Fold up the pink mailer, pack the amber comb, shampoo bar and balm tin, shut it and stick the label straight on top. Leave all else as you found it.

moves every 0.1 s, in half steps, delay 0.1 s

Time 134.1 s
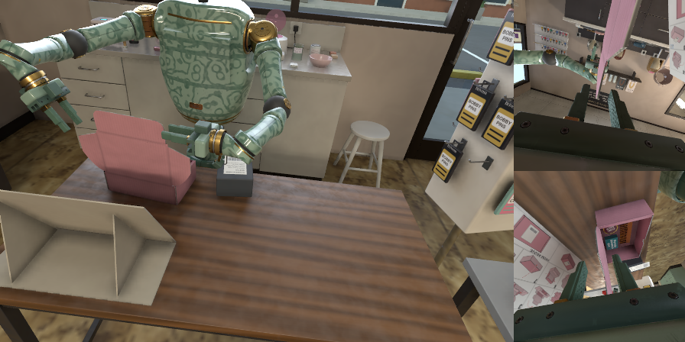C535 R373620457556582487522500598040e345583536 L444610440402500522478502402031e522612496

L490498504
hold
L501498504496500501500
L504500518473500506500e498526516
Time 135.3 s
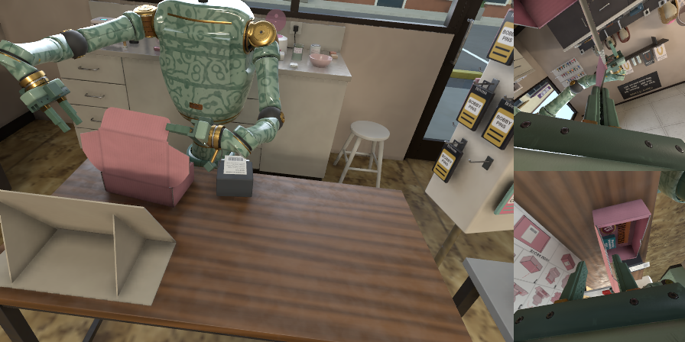C535 R373620457556582487522500598040e345583536 L443613452402500522485429432002e520627508

L502518514432500515500
L501520507432500515500
L501522504432498515500
L500520503430498517500
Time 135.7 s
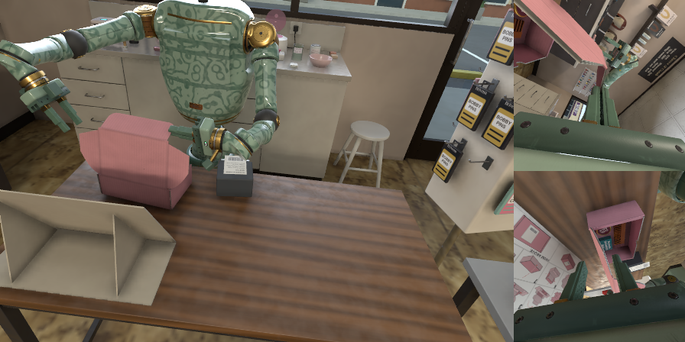C535 R373620457556582487522500598040e345583536 L444617455402500522494404474002e516631512

L501520501430498517500
L499520499432500515500
L499520496430500514500
L497520491429500515500
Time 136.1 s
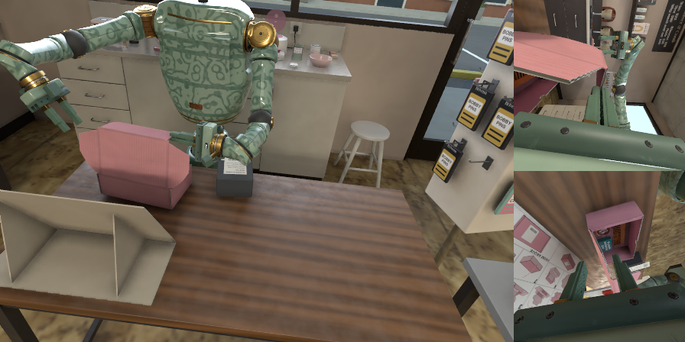C535 R373620457556582487522500598040e345583536 L444622455402500522505403522002e511633514

L497518489432498515500e462498498
L497514489435498515500e448494497
L499512487439498514500e412484495
L497510491457498510500e415480495
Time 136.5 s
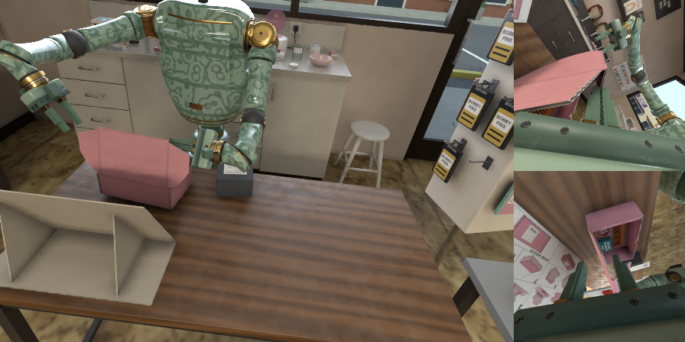C535 R373620457556582487522500598040e345583536 L444626453402500522515425565002e503632513

L494506500482500504500e452488499
L498496504513500496500
L501488504541500491500
L501482504560500487500
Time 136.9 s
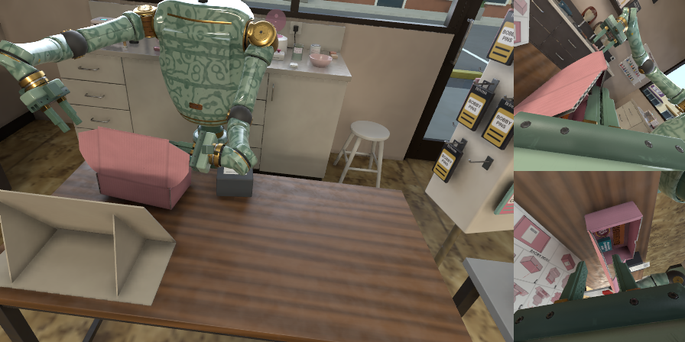C535 R373620457556582487522500598040e345583536 L443627452402500522517436575002e492630512

L501480504564500486500
L501478504564502486500
L500476503563502487500
L501476499563500487500e516498493
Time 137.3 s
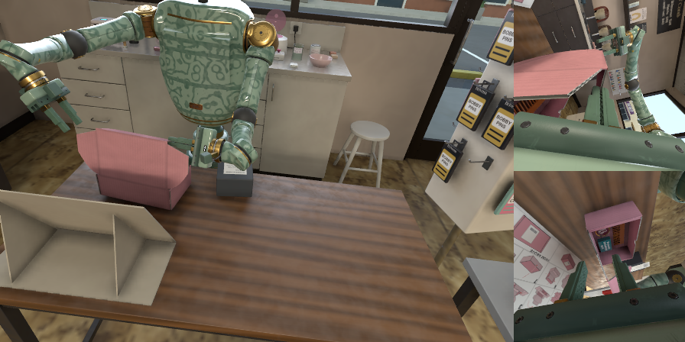C535 R373620457556582487522500598040e345583536 L443623453402500522508408539002e497631513

L502476496564500486500e514494492
L499476493564502486500e516492488
L497478491563502487523
L499484493544500491500
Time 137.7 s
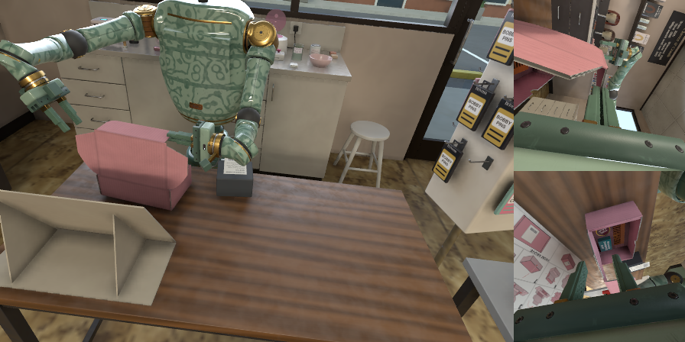C535 R373620457556582487522500598040e345583536 L443619452402500522498400494002e501630511

L500492497520500495500
L501498501504500499500
hold
hold
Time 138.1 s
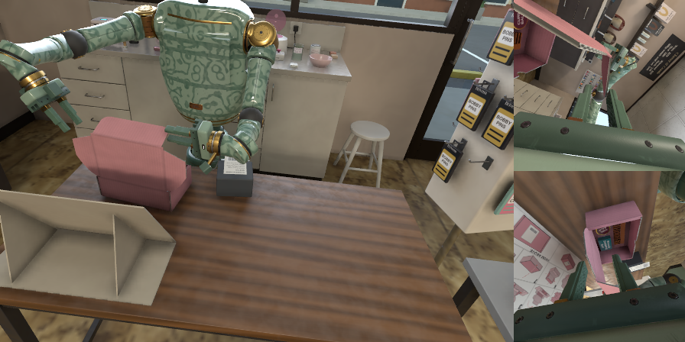C535 R373620457556582487522500598040e345583536 L443617451402500522494404474025e503629510

L534494487511500497509
L569490473524498491511
L574488468532490478500
L557488473535482467500
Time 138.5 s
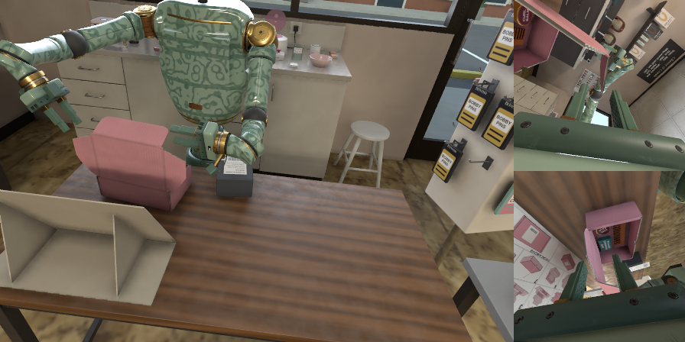C535 R373620457556582487522500598040e345583536 L447616449402500522493405468036e508627507

L542488477536478460500
L537490478538478456500
L536490480538476456500
L534492481537476454503e543462478
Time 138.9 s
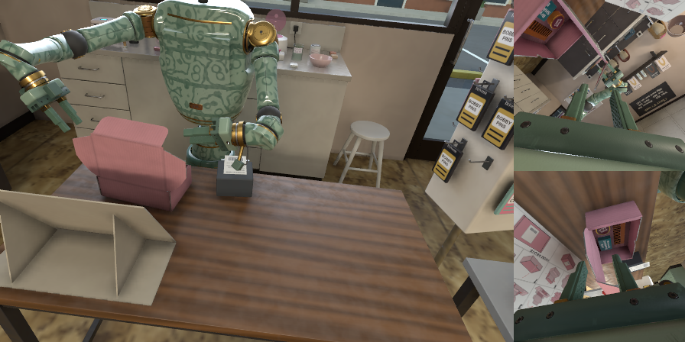C535 R373620457556582487522500598040e345583536 L460614442403524510475424440036e520624505

L523500484537476454500
L513510488538476453500
L504520490539476454500
L500522492538476456500
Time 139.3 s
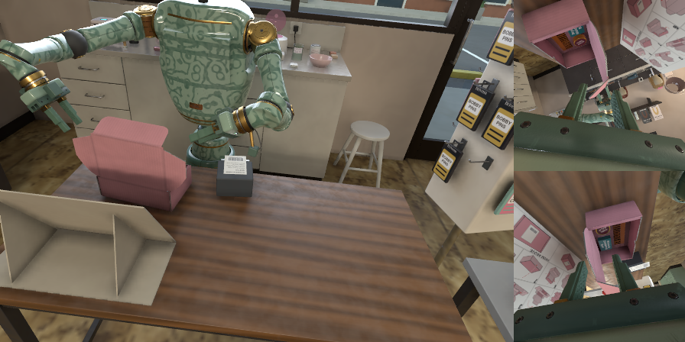C535 R373620457556582487522500598040e345583536 L465614439415553505466453418039e528615500

L499524493537476454500
L499522496535476456500
L500516497529480464500
L499512499520486475500
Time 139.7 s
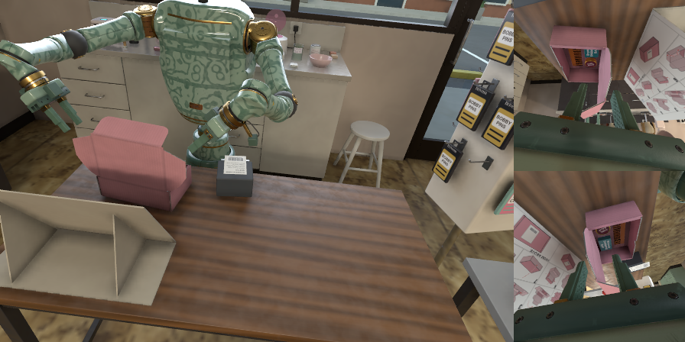C535 R373620457556582487522500598040e345583536 L465619437435576509473488405039e527605494

L500506500510494488500
L500500500503498494500
L501498501
hold
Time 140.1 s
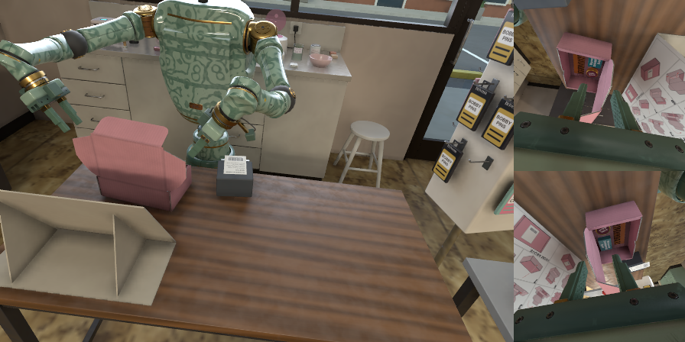C535 R373620457556582487522500598040e345583536 L465621436444582513478500402039e525600491

R501502499500500500497 L497502500499500501496
R509518489497502500497 L485520493497500503500
R516538479493506501500 L471538487494498503497
R518548472491508503500 L462548483491498503500
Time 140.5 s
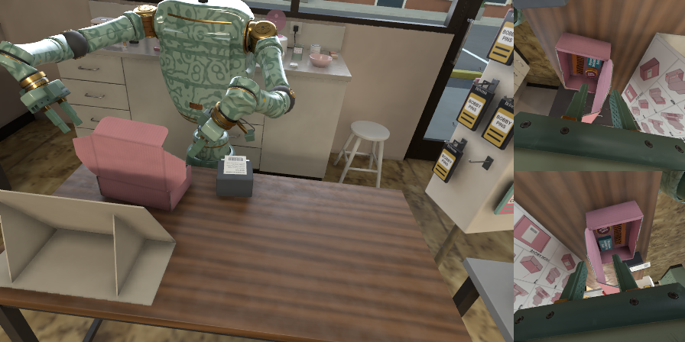C535 R374622456556582486523501597040e346584535 L464622436444582512478499402035e524601491

R516544474491506503500 L464544485490498501497e464528509
R510528485493504501497 L479528492
L493510498497498500497
R501500501500502500497
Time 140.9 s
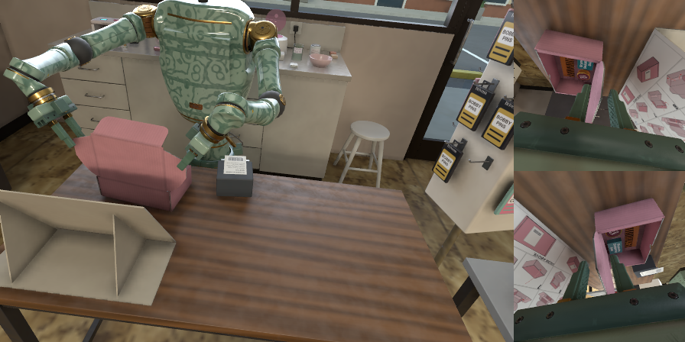C535 R377631451554582480527506596034e348588534 L458631433443582507479494402029e518606492

R501498501500500500500 L501498501500500500497
R500498500500500500497 L500498500
L500498500500500500497
R499498501500500500497
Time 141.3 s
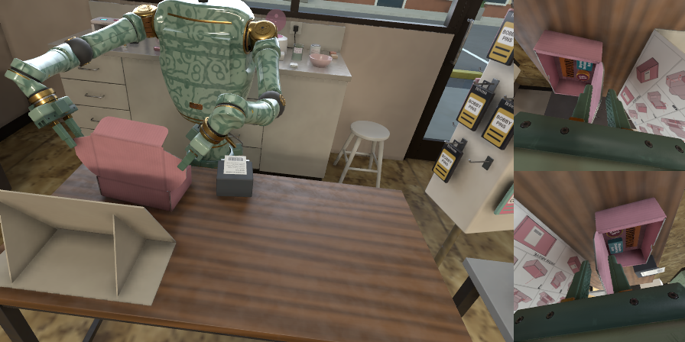C535 R377631451554581479527506596028e348589534 L458631433443582507480494402023e518606493

L501498501500500500497
R501498501500500500497
L499500501500500500497
R501498501500500500497
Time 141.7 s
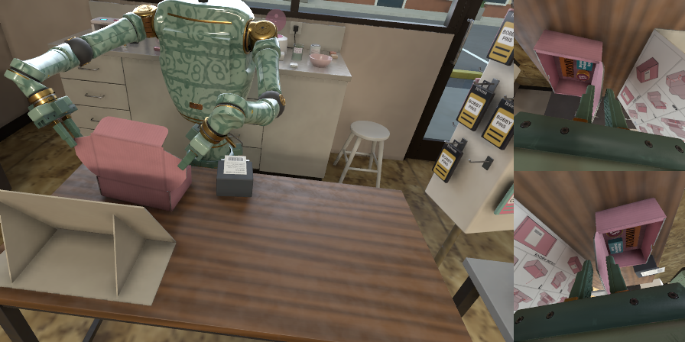C535 R377631451554581479527506596022e348588534 L458631433443582507480494402017e518606492

L500498503500500500497
R499500501500500500497 L501498501
L501498501499500501497
R501500501500500500497
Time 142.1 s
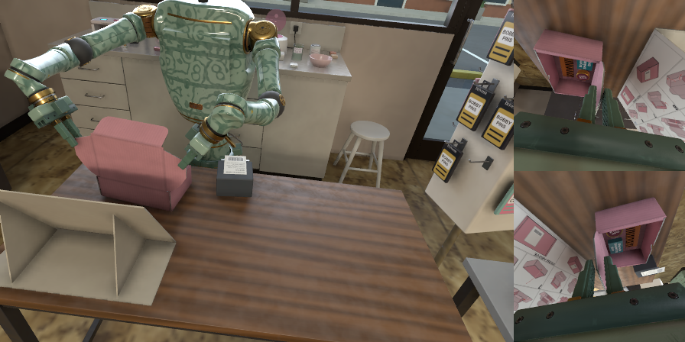C535 R377631451554581479527506596016e348588534 L457631433443582507480494402011e518606493

R501498501 L500500500500500500497
R501498501499500501497
hold
R500500500500500500497
